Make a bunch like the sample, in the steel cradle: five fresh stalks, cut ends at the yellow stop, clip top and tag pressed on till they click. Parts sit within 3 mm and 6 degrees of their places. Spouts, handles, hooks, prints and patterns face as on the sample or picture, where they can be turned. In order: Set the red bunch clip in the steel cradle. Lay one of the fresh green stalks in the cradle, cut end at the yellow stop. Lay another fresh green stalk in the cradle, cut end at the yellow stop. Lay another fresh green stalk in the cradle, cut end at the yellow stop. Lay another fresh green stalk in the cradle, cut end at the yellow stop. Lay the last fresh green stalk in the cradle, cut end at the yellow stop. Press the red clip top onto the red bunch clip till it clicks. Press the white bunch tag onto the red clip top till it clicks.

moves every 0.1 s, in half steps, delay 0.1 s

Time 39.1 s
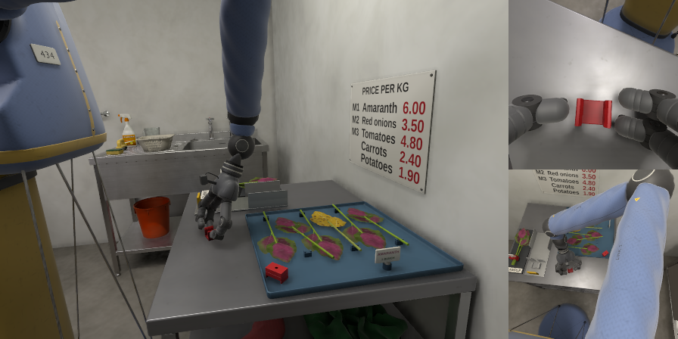C512 R460582429465592482456501590046t500465659i515533661m485533661e492434359

R499498502520502464500
R499498502519502466500e487512439
R499500502517500467500e485534432
R497500503514500475500
R499496502509500484500
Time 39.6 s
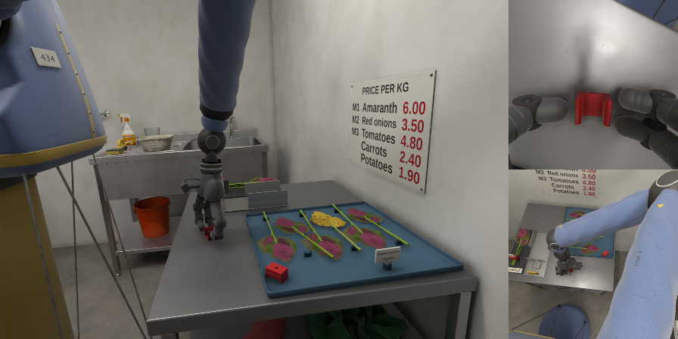C512 R461583429495600498456500590046t500465659i515533661m485533661e489438344

hold
hold
hold
hold
Rt500503500i500495499m500495499
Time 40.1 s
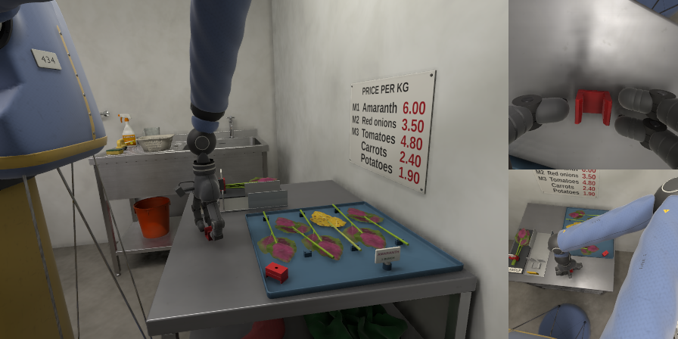C512 R461582429500600500456500590046t500465659i515533661m485533661e489438344

hold
Rt500505500i500495500m500495500
Rt500505500i500495500m500495500
Rt500504500i500495500m500495500
Rt500503500i500495500m500495500
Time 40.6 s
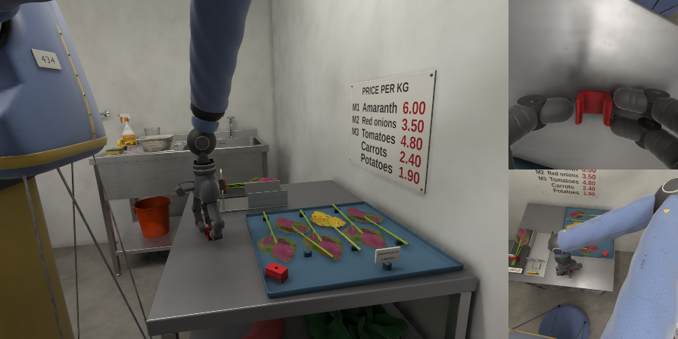C512 R461582429500600500456500590033t500471659i515527660m485526660e489438343

Rt500498500i500499500m500499500
Rt500500499
Rt500503498i500498499m500498499
Rt500505498i500497498m500497498
hold
Rt500505499i500496499m500495499
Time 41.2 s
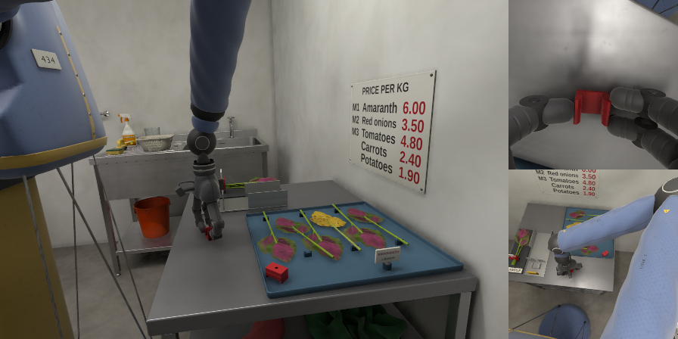C512 R461582429500600500456500590030t500472658i515525660m485524660e489438344

hold
Ri500496499
hold
hold
R499494502
R499486502
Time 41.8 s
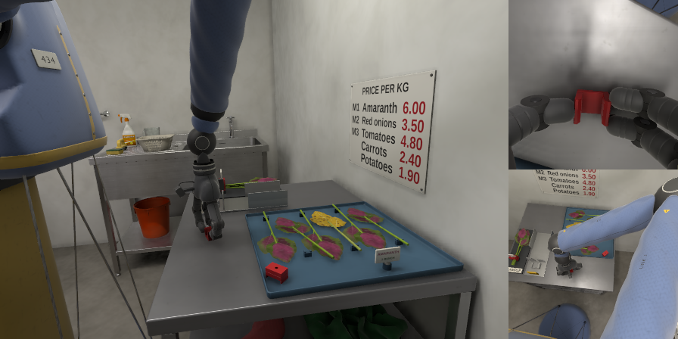C512 R461582429500600500456500590030t500472658i515524660m485524660e489438343

R499468502
R496450505
R496430517500504497500
R494422535498508496500
R495428561497512497500e511446562
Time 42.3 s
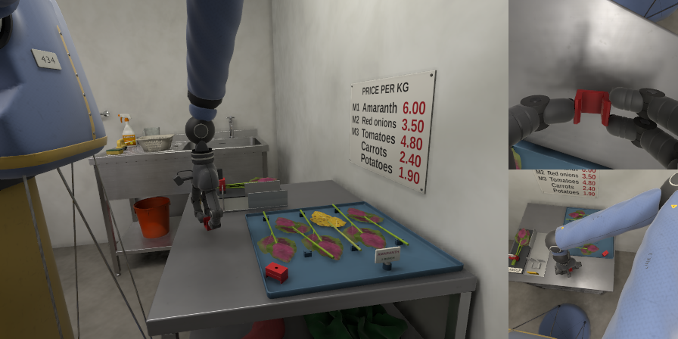C512 R461571431501600501458500591030t500472658i515524660m485524660e489428345

R491442584495516496500e516456598
R491464603497520495500e517476619
R488484610497520495500
R488494613498518493500
R487498615498518493500
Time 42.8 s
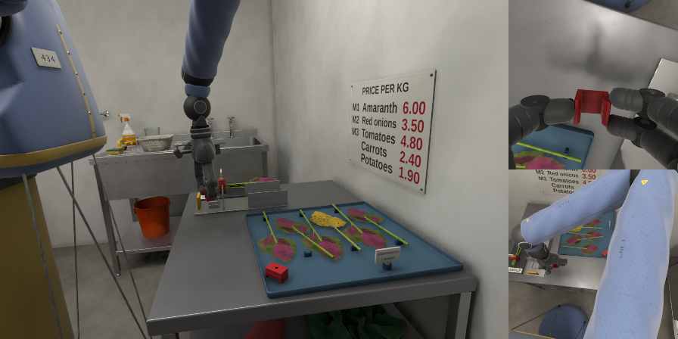C512 R459560456505600497473504596030t500472658i515524660m485524660e492423377

R488500616498518493500e498510629
R488500613499518492500e492508624
R489510596501516493500e489516603
R490524573500512494500
R495540543
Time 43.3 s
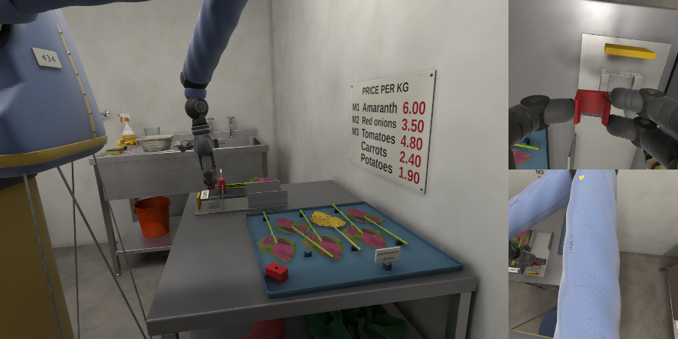C512 R457562484510599494489507599030t500472658i515524660m485524660e490426407

R497548519501502498500
R499542504
R498528499
R496514499
R497502500
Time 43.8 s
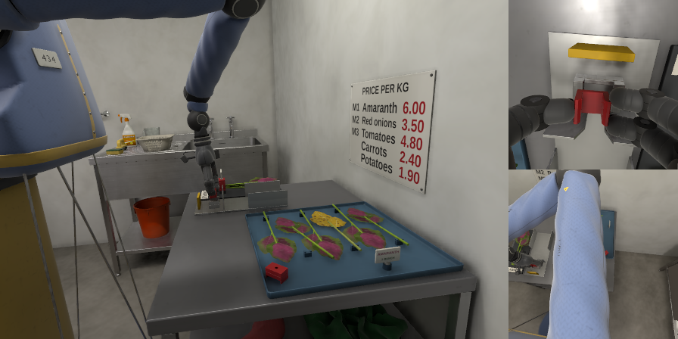C512 R457572487511599494491507599030t500472658i515524660m485524660e490434411

hold
hold
R499500504
R500504506501498498500
R501506508
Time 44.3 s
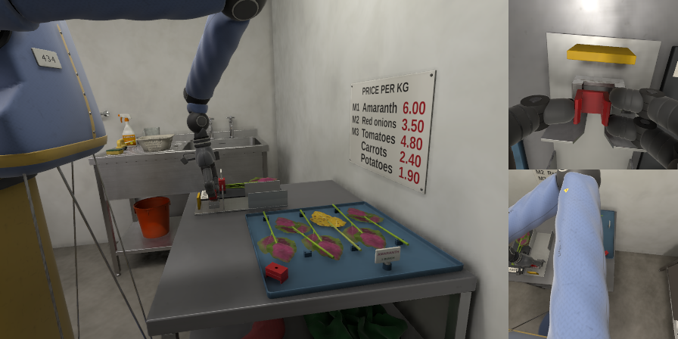C512 R457573488512599495490506599030t500472658i515524660m485524660e490435411

R502506510503498500500
R499506507506498500500
R499506502510498501500
R496506499510498501500t500504499m500495497
R494506498507500501500
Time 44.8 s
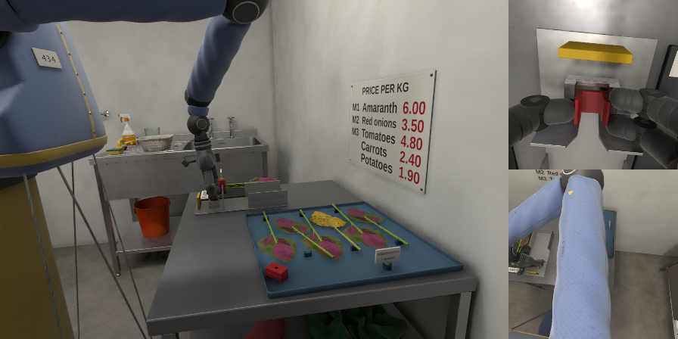C512 R458575489512599500489501599030t500472658i515524660m485524660e491437406

R493506499503500505500
R497504500502500510500
R503500503500500513500e508506472
R503500503498500514500
R502498504499500510500
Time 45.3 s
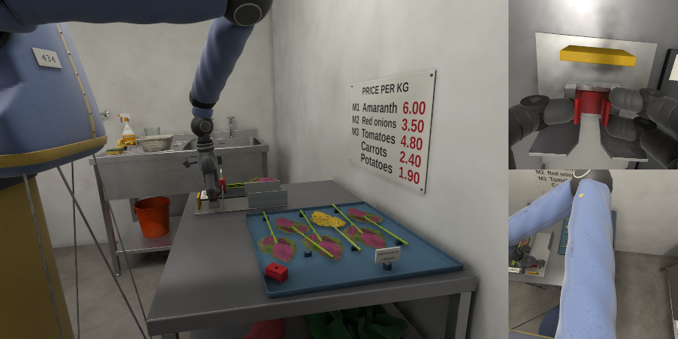C512 R457576489503600502489499599030t500472659i515524660m485523660e492439401

R499498502
hold
hold
Rt500503499i500497499m500497499
Rt500501500i500499500m500499500
Rt500499500i500501500m500501500
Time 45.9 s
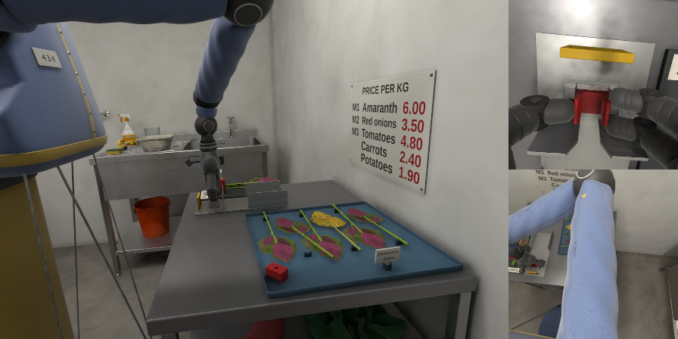C512 R457576489501600502489498599031t500471659i515524660m485524660e492440400

Rt500498500i500502500m500502500
Rt500497500i500504500m500503500
Rt500496500i500505500m500504500
Rt500495500i500507500m500507500
Rm500506500
R499496502
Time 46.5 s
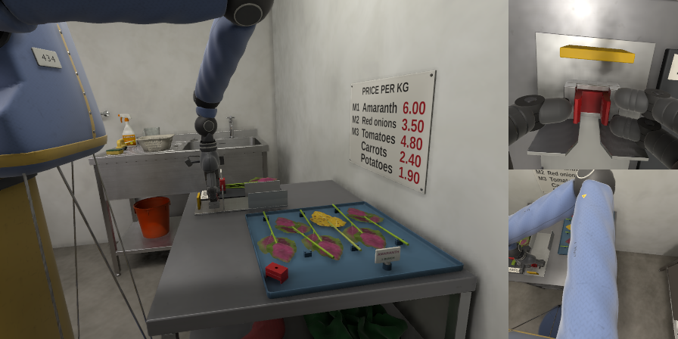C512 R457576489501600502489498599043t500466659i515531660m485530660e492440400

R499488502m500502500
R497478500
R497474500
R497474500t500501500
R499484502
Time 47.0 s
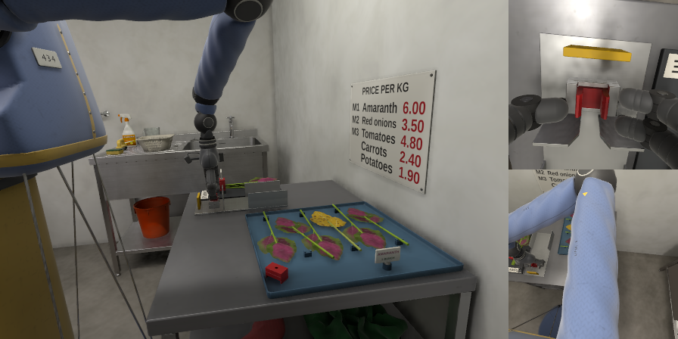C512 R457572488501600502489498599047t500464659i515533660m485533660e492437399

hold
hold
R499484502t500503500i500496500m500496500
R498470499t500510500i500489500m500489500e500472494
R502454494500496500500t500506500i500494500m500495500e500462484
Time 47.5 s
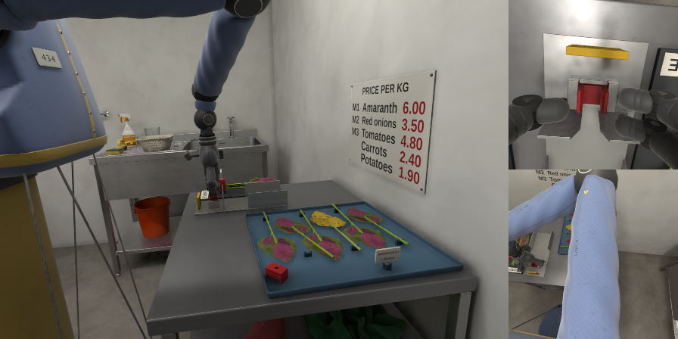C512 R457569488501600502489498599042t500467659i515531660m485531660e492433399

R508450488500488500500t500504500i500495500m500495500e499460476
R520460473501480498500t500502500i500497500m500497500
R532476459500470497500i500497500
R540490450500464497500t500503500m500498500
R541498448500462497500t500500499i500498499m500498499
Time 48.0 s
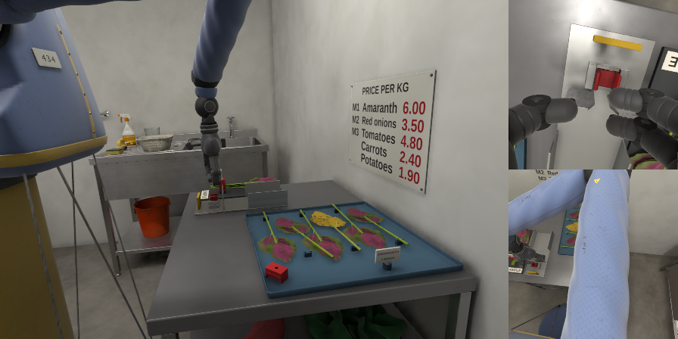C512 R463560481502600503471498596027t500474659i515523660m485523660e493424388

R543498447500462497500t500502500i500499500m500499500e499480436
R541498448500460497500t500501499m500498499e497478442
R541498448500460497500t500499500m500500501e496478436
R541498448500460497500t500501500m500501500
R544498445500460497500m500501500
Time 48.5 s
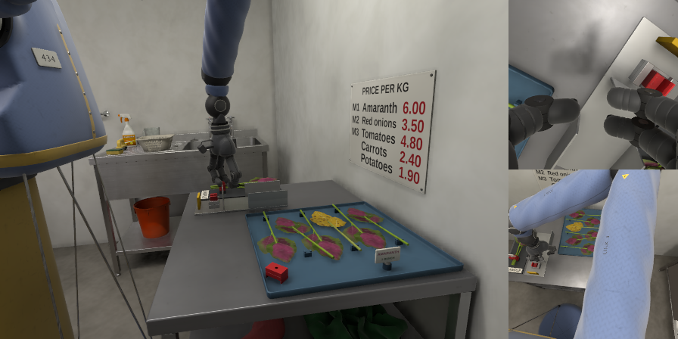C512 R475560467503600504439499579025t500475658i515522660m485522660e492419372

R541498446500460497500t500501500
R541498446500462497500
R543498447500462497500e488482446
R543498447500460497500
R543498447498460496500
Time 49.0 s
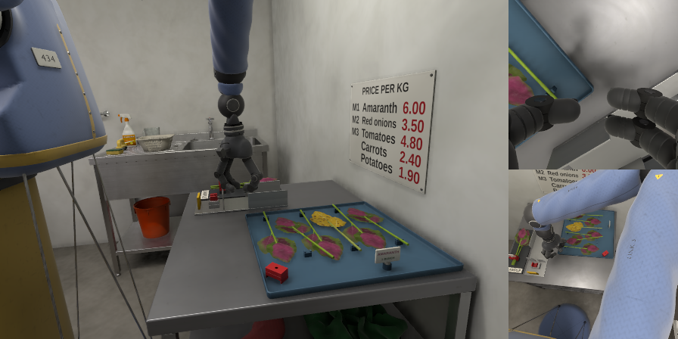C512 R486560452504600505415500552024t500476658i515522660m485523660e489414357

R541498448498460496500
R543500447500460494500
R539510451501462496500
R536520455500462497500e491532443
R535530456498462496500e494546448
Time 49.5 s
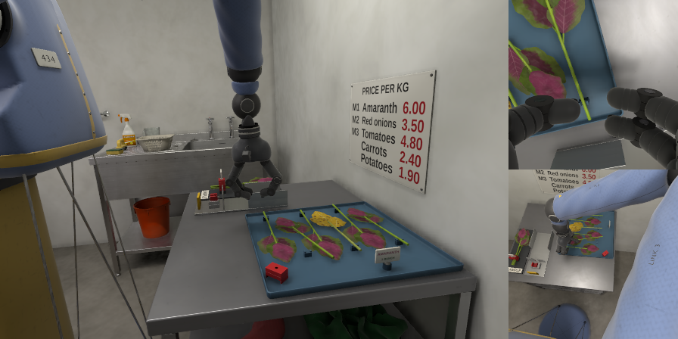C512 R497561438505600507402504519024t500476658i515522660m485523660e486414343

R534538460500462494500e495556451
R526542470500468494500e495560456
R518546476498476496500e497558469
R509536487500488497500e501538490
R501522498498496499500e503520500
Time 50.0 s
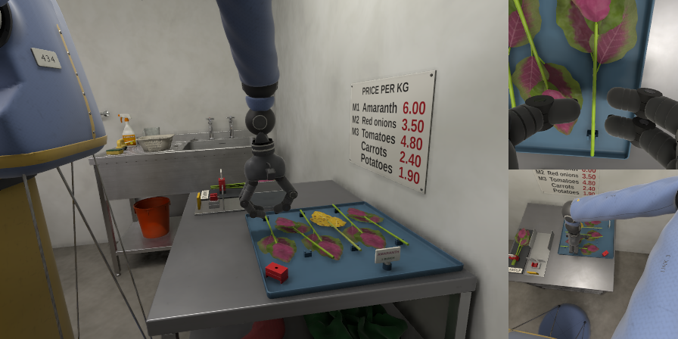C512 R505573428506600507401506490024t500476658i515522660m485523660e485427334

R497510503e501514498
R497502503e500508497
R499498502501500498500e498502493
hold
R497498500500500500500
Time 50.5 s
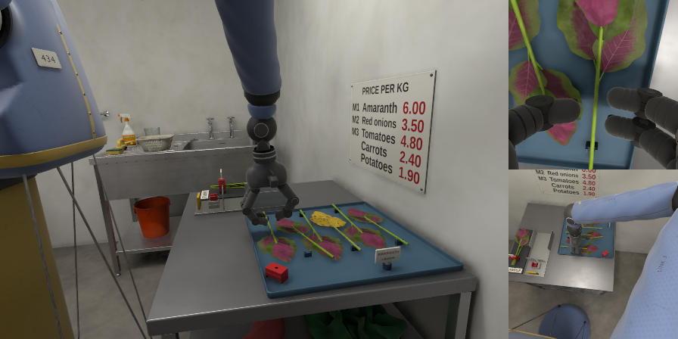C512 R505575428506600508401507489024t500476658i515522660m485523660e485428334

Rt500504500i500496500m500496500
R499504502t500505500i500495500m500495500
R497512500i500495500
R496524499498500499500t500503500i500495500m500495500
R496528499t500503500i500495500m500495500
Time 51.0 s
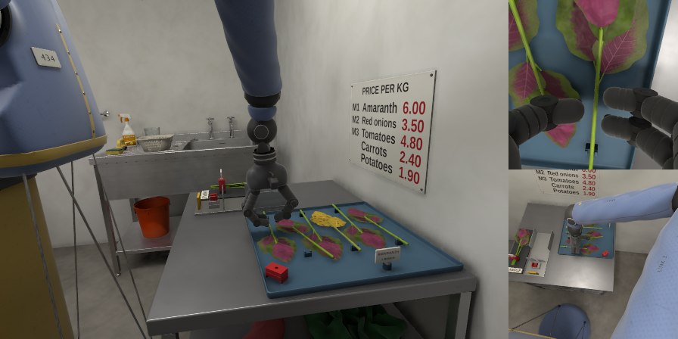C512 R505577428506600507401507489015t500481658i515517660m485518660e486430335

R496526502t500503500i500495500m500495500
R499516502t500504500i500495500m500495500
R499506502t500504500i500495500m500495500
Rt500504500i500495500m500495500
R497498503t500504500i500496500m500495500
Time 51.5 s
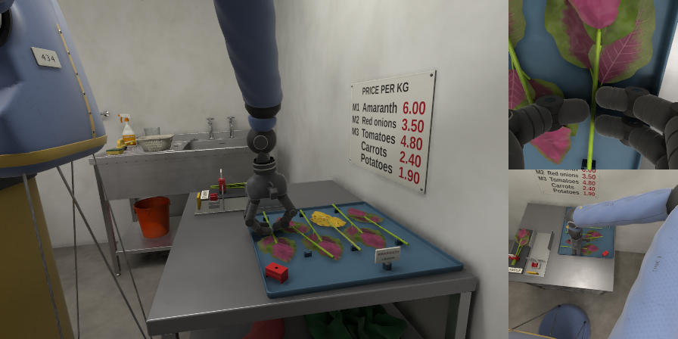C512 R505582428506600507401507489002t500486659i515510660m485511660e486433336

Rt500504500
Rt500500499i500499500m500499500
Rt500501499i500498499m500499499
R499498502t500502498i500497498m500498498
R499492502
R499484502m500498499
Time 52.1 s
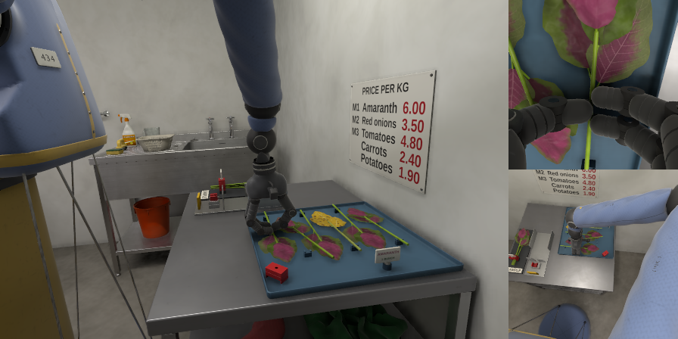C512 R505582428507600507401507489000t500488659i515507660m485508660e486433336

R499468502t500503499
R499448502e495464496
R497428503
R495418506499496502500
R491424513499488502500
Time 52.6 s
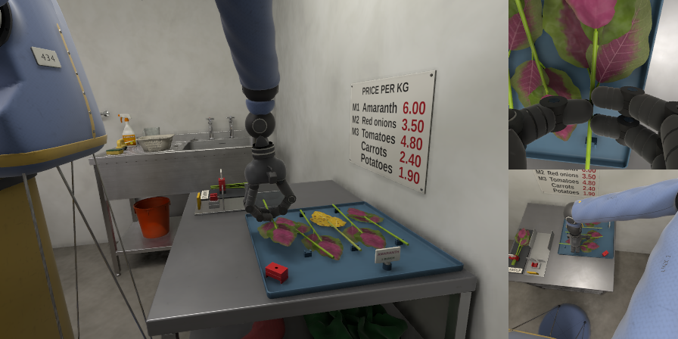C512 R505568428507600507401507488000t500488659i515507660m485508660e484423334

R486436525497480500500
R481456541497470500500e506464536
R477470552497464503500
R473482556497462503500
R474488559499460502500
